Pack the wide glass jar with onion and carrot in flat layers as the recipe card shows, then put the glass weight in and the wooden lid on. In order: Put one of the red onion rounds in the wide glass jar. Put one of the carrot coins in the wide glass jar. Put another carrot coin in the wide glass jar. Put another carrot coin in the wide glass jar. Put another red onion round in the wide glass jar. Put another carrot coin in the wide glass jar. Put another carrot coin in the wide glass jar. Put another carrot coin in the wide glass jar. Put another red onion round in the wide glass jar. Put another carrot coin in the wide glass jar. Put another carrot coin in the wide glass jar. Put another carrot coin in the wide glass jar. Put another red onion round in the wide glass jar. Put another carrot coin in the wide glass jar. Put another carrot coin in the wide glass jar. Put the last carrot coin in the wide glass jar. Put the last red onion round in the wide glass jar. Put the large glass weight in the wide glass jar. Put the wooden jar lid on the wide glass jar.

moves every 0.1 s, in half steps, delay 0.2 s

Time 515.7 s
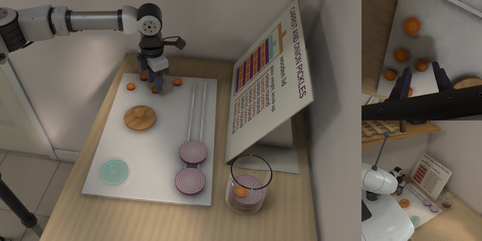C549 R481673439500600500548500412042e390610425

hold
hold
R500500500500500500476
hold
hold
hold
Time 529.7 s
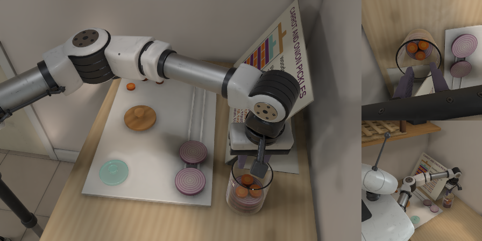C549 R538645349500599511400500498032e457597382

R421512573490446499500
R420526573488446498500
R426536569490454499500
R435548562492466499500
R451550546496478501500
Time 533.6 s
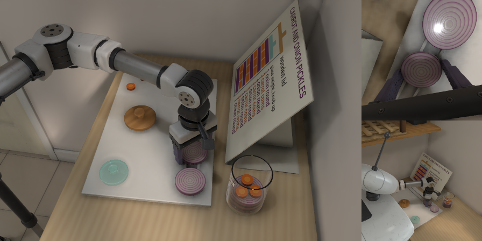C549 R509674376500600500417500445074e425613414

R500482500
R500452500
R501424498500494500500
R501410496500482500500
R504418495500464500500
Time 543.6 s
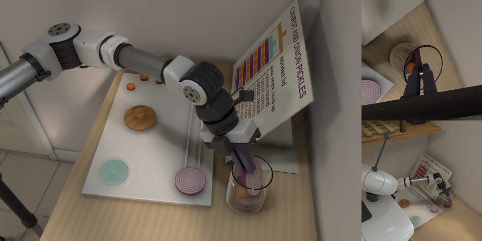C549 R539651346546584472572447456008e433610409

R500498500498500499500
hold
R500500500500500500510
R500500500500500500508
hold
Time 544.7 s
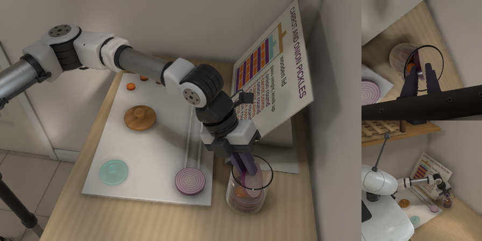C549 R539651346546584472572446456016e433611409

R494462504515500524500
R504468501524500539500
R494462517520500533500
R475454546511500517500
R454470586506500508500
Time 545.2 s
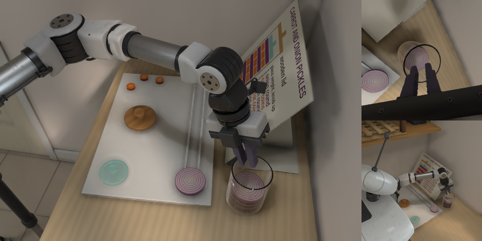C549 R537642348527595483581468451016e441598401

R444496608506500508500
R442516615506500508500
R440522614505500510500
R437522616507500511500
R437524616507500511500
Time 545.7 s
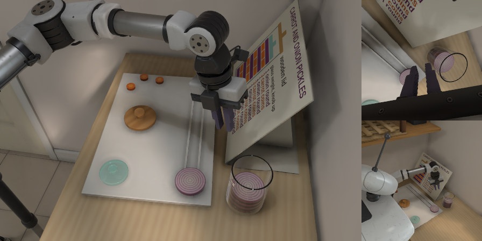C549 R523640375520597488583477449016e426596412

R440524614507500509500
R442526615506500508500
R442524615505500510500
R439526616507500511500
R440524614507500509500e452510517
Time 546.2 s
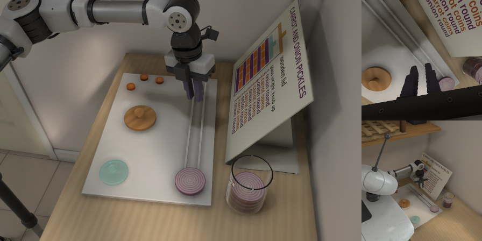C549 R509646402513599492584485448016e413598418

R440524614507498509500e457514514
R440524614507500511500
R440526613507500511500
R446534604
R455544590504500506500
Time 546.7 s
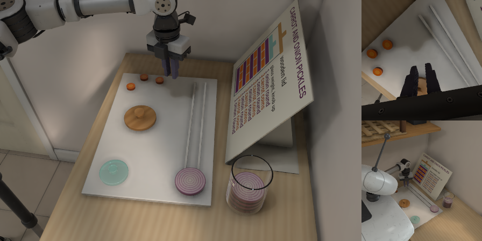C549 R492652432503600498585496448016e401600422

R466548564
R482542538
R491526518
R497510508
hold
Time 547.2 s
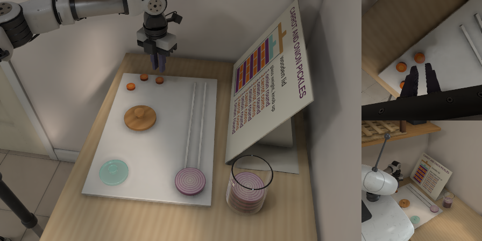C549 R483663449500600500585500448016e396605424

hold
R500510500500500500527
R502520501
R502528501
R501528503
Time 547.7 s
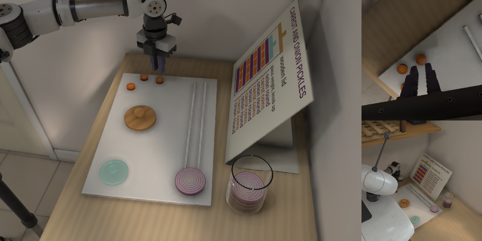C549 R483666450500600500585500448016e395606424

R499526502
R501526503
R501528503
R500530500
R500520500
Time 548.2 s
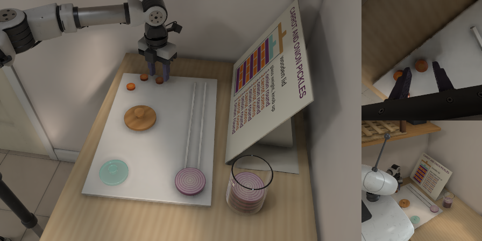C549 R483672450500600500585500448043e396609424

R500508500
R500500500501500498500
hold
hold
R500500500500500500476
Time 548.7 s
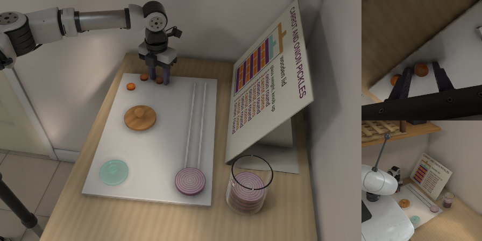C549 R483676450500600500585500448043e396611424

hold
hold
hold
hold
hold
R500494500
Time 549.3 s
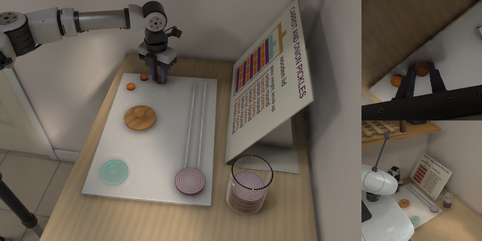C549 R483676450500600500585500448026e395611424

R500466500500500500492
R501436496
R509416474499504502500
R520414444497508501500
R534438410497514503500
R542464388497516503500
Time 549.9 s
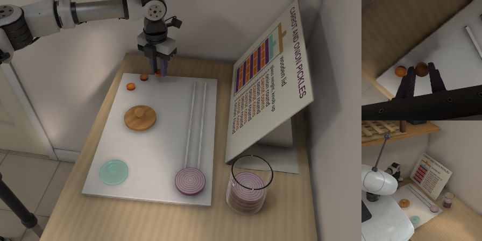C549 R484662447500600500584500446026e396603423

R548480377497518503500
R548482377497520503500
R546480376494520504500
R546480376494518504500
R548480377497518503500e566500475
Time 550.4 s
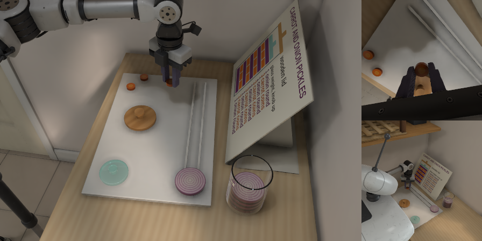C549 R495653421498600498576500435026e405599421

R548482377497520503500e573498469
R548482377497520503500
R548480379497518503500
R550478378497518503500
R553478381497518503500
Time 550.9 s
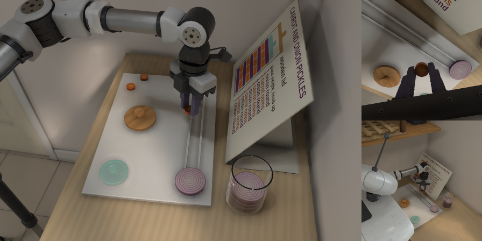C549 R509648385493600495562500422026e427597411

R562478386497518503500
R569480395497516503500
R575490408497512501500
R576500423
R565506443
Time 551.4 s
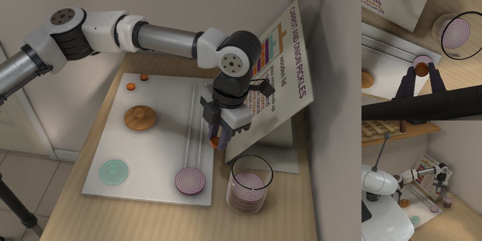C549 R523643358489599494550500414026e445594396

R549506458
R526504480
R511502493
hold
hold
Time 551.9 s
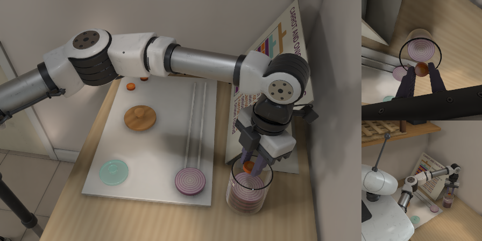C549 R537643344489599494548500412026e459595379

R496524499
R494548498
R494564498
R492564497
R492558497
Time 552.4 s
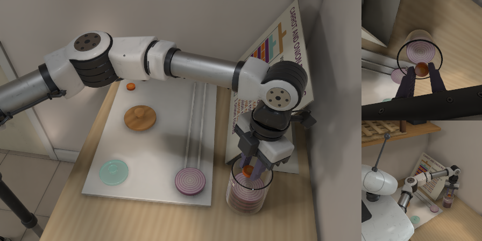C549 R537650344489599494548500412026e458599381

R494546498
R498526499
R500508500
hold
hold
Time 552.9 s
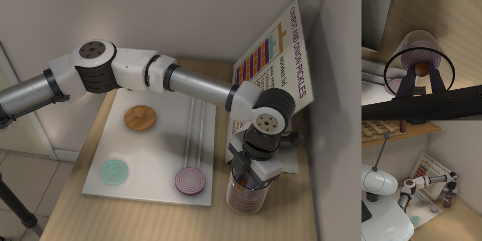C549 R535661343489599494548500412026e458604383

R500500500500500500510
R500500500500500500505
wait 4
R502488501
R504466501
R508440503
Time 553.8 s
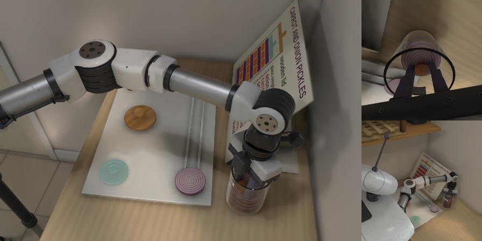C549 R535661343489599494548500412031e458604383

R509422505500502500500
R494424521501506498500
R465436549501516498500
R439460580503524499500
R424486598503530499500
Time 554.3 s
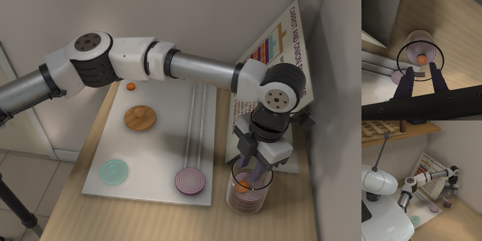C549 R536646345490599494547500412031e457596381

R417508606503534497500e412506598
R414518609501536496500e407516594
R414520609501536498500
R415520607501534498500
R415520606501534498500
